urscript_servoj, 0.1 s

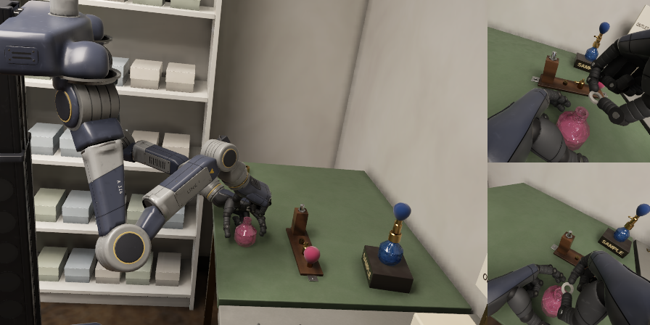R joints 60 34 -78 111 28 -74 42, 486 -141 103, 2 31 -95, 100 -7 0, 7, tips 17 31 106, 18 61 108, 6 43 69, -10 41 62, -21 40 56. L joints 24 20 -72 82 16 -26 71, 487 -129 32, 4 -82 -58, -100 -4 0, 86, tips 15 4 124, 24 -97 125, 7 -97 125, -10 -40 66, -22 -39 60. Torso joints 590. Base. Camera 92 -1174 697, 31 87 -38, 95 -28 11
servoj([1.0553, 0.5972, -1.3601, 1.9338, 0.4865, -1.2948, 0.7285]) # right
rq_move(237) # right
set_thumb([0.017, 0.031, 0.106]) # right
set_index([0.018, 0.061, 0.108]) # right
set_middle([0.006, 0.043, 0.069]) # right
set_ring([-0.010, 0.041, 0.062]) # right
set_little([-0.021, 0.040, 0.056]) # right
servoj([0.4162, 0.3533, -1.2551, 1.4361, 0.2754, -0.4560, 1.2359]) # left
rq_move(28) # left
set_thumb([0.015, 0.004, 0.124]) # left
set_index([0.024, -0.097, 0.125]) # left
set_middle([0.007, -0.097, 0.125]) # left
set_ring([-0.010, -0.040, 0.066]) # left
set_little([-0.022, -0.039, 0.060]) # left
set_torso([0.590])
set_base([0.000, 0.000, 0.0000])

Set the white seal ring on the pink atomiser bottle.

servoj([1.0655, 0.5701, -1.3824, 1.9167, 0.4610, -1.2687, 0.7182]) # right
rq_move(243) # right
set_thumb([0.017, 0.032, 0.105]) # right
set_index([0.018, 0.058, 0.106]) # right
set_little([-0.021, -0.039, 0.060]) # left
set_base([0.000, 0.000, 0.0001])
